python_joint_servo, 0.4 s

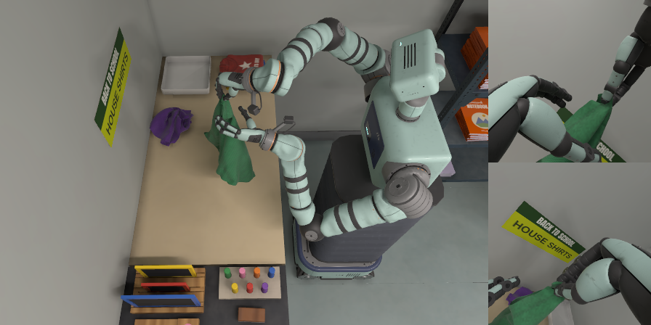R joints 138 22 -96 54 119 -115 120, 563 6 1389, 30 -17 -94, 82 -46 34, 0, tips 12 31 105, 16 43 105, 5 41 107. L joints 50 13 -20 118 2 -66 136, 543 25 1332, 61 -77 17, -73 -63 -25, 73, tips 13 3 104, 18 -82 105, 3 -82 106. Torso joints 308. Base. Camera 491 667 2129, 1 -52 -86, -100 0 -1
right.servo_j([2.413, 0.382, -1.676, 0.942, 2.083, -2.002, 2.087])
right.gripper.move(0.000)
right.move_thumb(0.012, 0.031, 0.105)
right.move_index(0.016, 0.043, 0.105)
right.move_middle(0.005, 0.041, 0.107)
left.servo_j([0.874, 0.223, -0.351, 2.063, 0.043, -1.155, 2.379])
left.gripper.move(0.073)
left.move_thumb(0.013, 0.003, 0.104)
left.move_index(0.018, -0.082, 0.105)
left.move_middle(0.003, -0.082, 0.106)
torso.move(0.308)
base.move(0.000, 0.000, 0.000)

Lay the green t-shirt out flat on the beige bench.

right.servo_j([2.416, 0.382, -1.675, 0.939, 2.085, -2.004, 2.086])
right.move_thumb(0.015, 0.055, 0.095)
right.move_index(0.016, 0.029, 0.099)
right.move_middle(0.004, 0.030, 0.101)
left.servo_j([0.968, 0.219, -0.408, 1.937, -0.013, -1.136, 2.468])
torso.move(0.307)
